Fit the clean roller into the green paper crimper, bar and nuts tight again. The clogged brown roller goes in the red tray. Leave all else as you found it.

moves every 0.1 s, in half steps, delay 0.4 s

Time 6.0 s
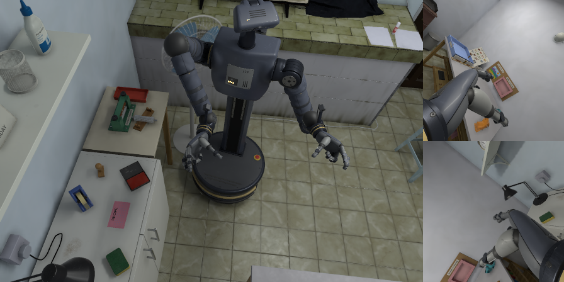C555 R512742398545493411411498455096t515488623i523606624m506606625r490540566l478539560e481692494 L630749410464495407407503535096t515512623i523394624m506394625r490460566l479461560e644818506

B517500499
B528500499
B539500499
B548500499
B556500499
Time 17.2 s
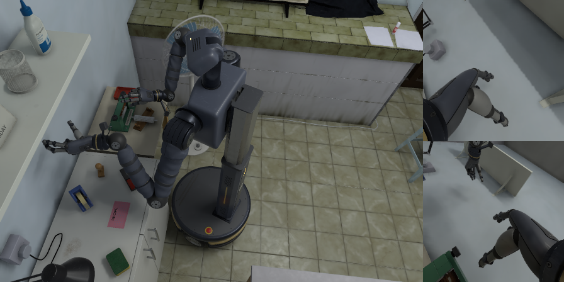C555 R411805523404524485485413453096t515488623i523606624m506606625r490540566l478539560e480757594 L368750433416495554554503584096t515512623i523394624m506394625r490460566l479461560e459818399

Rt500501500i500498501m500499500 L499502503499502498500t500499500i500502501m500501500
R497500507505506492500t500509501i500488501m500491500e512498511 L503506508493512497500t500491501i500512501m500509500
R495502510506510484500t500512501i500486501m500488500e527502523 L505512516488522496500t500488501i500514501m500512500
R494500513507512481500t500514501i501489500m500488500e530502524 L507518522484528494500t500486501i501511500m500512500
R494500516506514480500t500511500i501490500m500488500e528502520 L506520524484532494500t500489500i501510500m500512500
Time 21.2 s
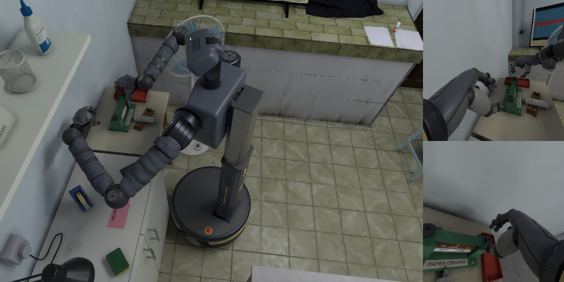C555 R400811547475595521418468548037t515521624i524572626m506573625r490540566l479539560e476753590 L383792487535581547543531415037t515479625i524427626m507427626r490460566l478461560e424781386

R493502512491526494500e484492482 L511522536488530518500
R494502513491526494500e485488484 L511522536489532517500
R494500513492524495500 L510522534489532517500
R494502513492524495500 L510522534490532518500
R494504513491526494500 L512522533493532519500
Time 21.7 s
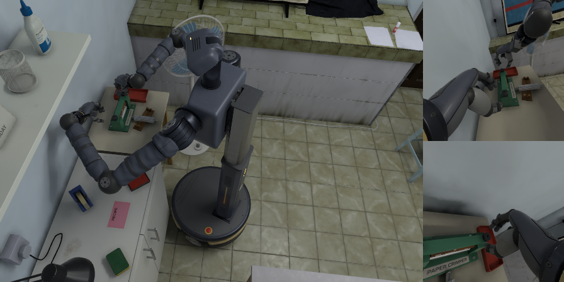C555 R399813550488598517433479571037t515521624i524572626m506573625r490540566l479539560e472754586 L386800497533592522508520402037t515479625i524427625m507427626r490460566l478461560e415782402

R494504513490526495500 L512522533494532520500
R494502513491524497500 L512522530494530520500
R494502513491524497500 L512522530496530519500
R494504513491524497500 L512524530498532518500
R496508512492522498500 L511524531500532519500
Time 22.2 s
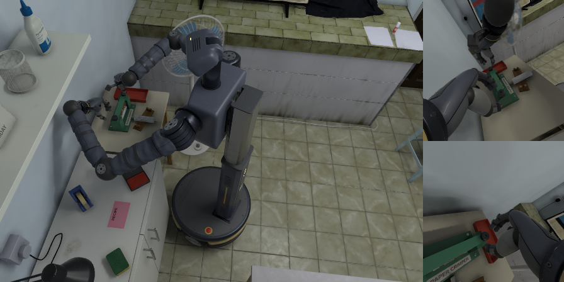C555 R398813553495599511449488585037t515521624i524572626m506573625r490540566l479539560e470755582 L388806505523597507478512403037t515479625i524427626m507427626r490460566l478461560e410782417

R495510510493520500500 L511524528500532519500
R497516507494516499500 L509528521500522514500
R499518506496510501500 L505530511500512507500
R499512503498506501500 L502522503
R501506502500502500500 L501510502501502502500
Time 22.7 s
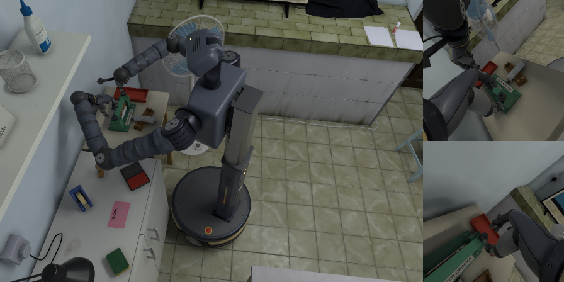C555 R396815557499600503469497595037t515521624i524572626m506573625r490540566l479539560e468758580 L391813513506600500449503414037t515479625i524427626m507427626r490460566l478461560e409782427

hold
R500500500
hold
hold
hold
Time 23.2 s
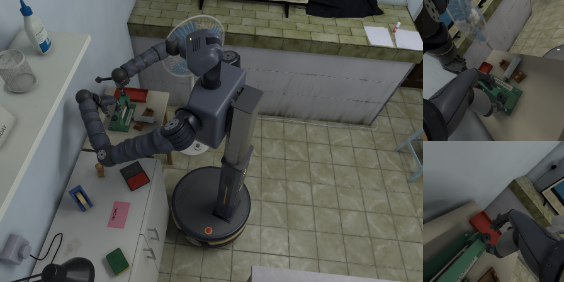C555 R396818558500600500475500597037t515521624i524572626m506573625r490540566l479539560e468760579 L391818515500600500441500419037t515479625i524427626m507427626r490460566l478461560e409784429

Re503522498
Re508550495
Re512566490
Re510568482
Re511568476
Re510564472
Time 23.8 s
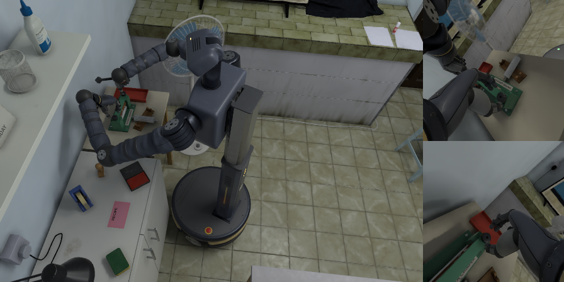C555 R396818558500600500475500597037t515521624i524572626m506573625r490540566l479539560e469765578 L391818515500600500441500419037t515479625i524427626m507427626r490460566l478461560e410784429

R501500497e510560467
Re509556463
R500500500500500500500e509554458
R500500500e510550453
Re509548449
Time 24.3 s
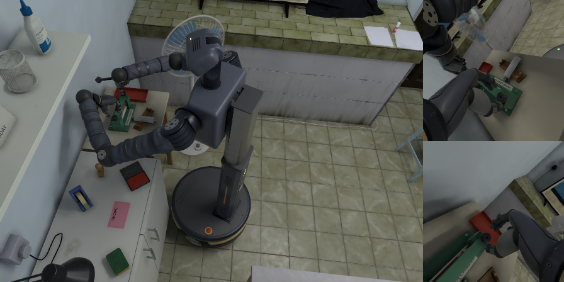C555 R396818558500600500475500597037t515521624i524572626m506573625r490540566l479539560e472783572 L391818515500600500441500419037t515479625i524427626m507427626r490460566l478461560e410784429

Re507542445
Re506536446
R500500500
hold
hold
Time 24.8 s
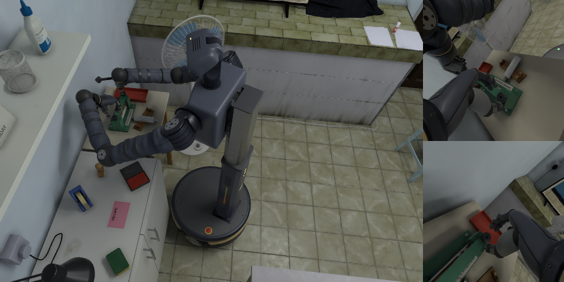C555 R396818558500600499475501597037t515521624i524572626m506573625r490540566l479539560e474796559 L391818515500600500441500419037t515479625i524427626m507427626r490460566l478461560e410784429

R499516498 L500516500
R498530497t500505500i500495500m500496500e507504510 L501530497500498500500t500494500i500505500m500505500
R499534498t500506500i500494500m500495500e507502514 L501534497m500506500
R498526501i500494500m500495500e506500513 L499528498t500494500i500505500m500506500
R502518499t500505500i500495500m500495500e505498511 L500518500t500495500i500506500m500506500
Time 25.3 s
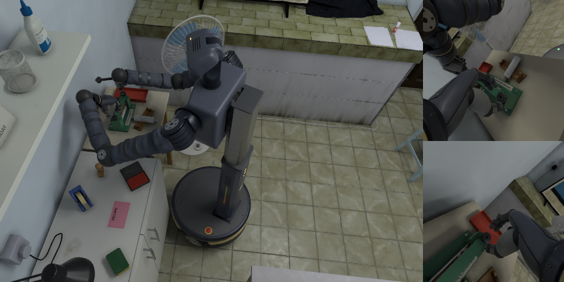C555 R396820557500600500475500597037t515521624i524572626m506573625r490540566l479539560e475799555 L391820515500600500442500419037t515479625i524427626m507427626r490460566l478461560e410784429

R502508499500492500500t500502500i500498500m500499500e505498516 L500508500500494500500t500496499i500502499m500503499r500500499
R502504499500460500500t501510497i499494498m500495498r500500499l500500499e524508537 L500504500500462500500t501480493i499509497m499509496r500500498l500500498
R501506497499426498500t502522492i498488496m500489496r500500497l500500497 L499504498500426500500t503466486i498514495m499515493r500500497l501500497
R502504499499410498500t503531487i498483494m500484494l501500497 L500502500500410500500t505466485i498515495m499516493r500500497
R502502499497406499500t503533485i498482493m499483493r500500497 L500502500500406500500t507465485i497516495m499519492r500500497l501499497
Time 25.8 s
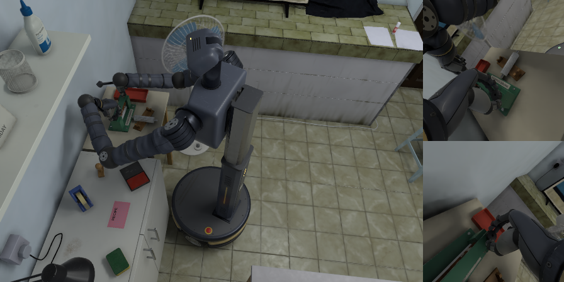C555 R395825558500600501469499595024t515528625i524566626m506568625r490540566l479539560e476798559 L391825515500600500447500415024t515473625i524434625m507434625r490460566l478461560e411787428

R500504500497406499500i497482493r500500497l501501498 L498502501500406500500t509467486r500500497
R500502500498414501500t502525490i497487496m500487495r500500498l500500498 L498500501500412500500t505475491i498512497m500514495r500500498l500500499
R498500501498446501500t500509497i499496499m501496499r500500501l500499500 L497500499500444500500t501491498i500504499m500504499r500500501l500501501
R498500501500480500500t500499500i501501500m501501500l500499501 Lt498500500i501500500m500499500
R498500501500496500500t500499500i501502500m501503500 Lt499502500i500498500m500498500
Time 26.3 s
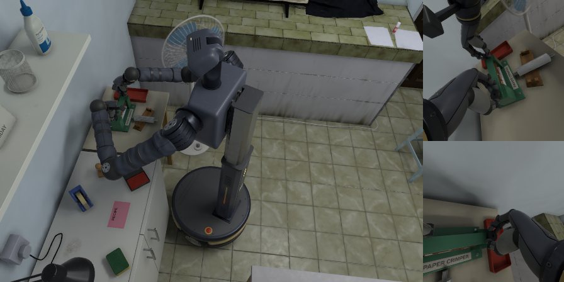C555 R396825557500600500409500542019t516531624i524564625m505567624r490540562l479540556e489800575 L392825515500600500526500403020t514470624i523435625m505434625r490460561l479460555e416791416

Rt500499500i500503500m501504500 L499500498t499502499i500497499m500497499
Ri500502500
Rm500500501 Lm500498500
Rm500498500 Lm500500501
hold
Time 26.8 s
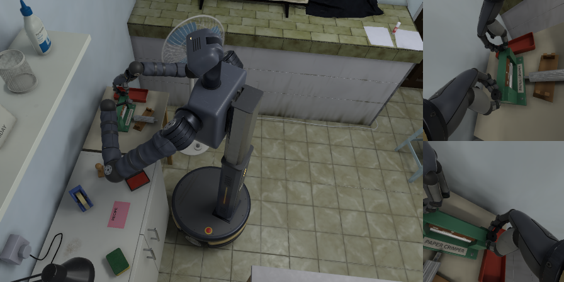C555 R396825557500600500404500527026t516527624i524566625m506569624r490540563l479539557e492799579 L392825515500600500542500409026t513473624i525433625m506431625r490460562l479461556e417793416

R498500501 L501500504t501502501i499500501r500500502l500500502
R488502510 L501502516
R480504520 L502504529
R477504527t499504499 L503504534
R476504530t497509498 L503502534t503495500
R471504526t497515497 L493504533t503491499
